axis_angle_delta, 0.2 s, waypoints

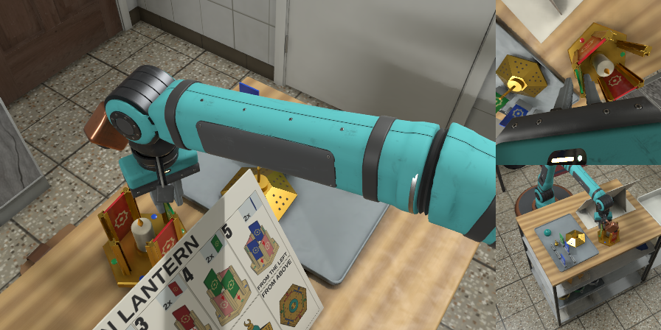R 734 345 922, 2 0 -100, 11 99 0, 22. Base. Camera 259 492 1581, 54 -35 -77, -56 -83 -2

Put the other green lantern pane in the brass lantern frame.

position: 0.2 -3.1 2.5
base: 0.0 0.0 0.0
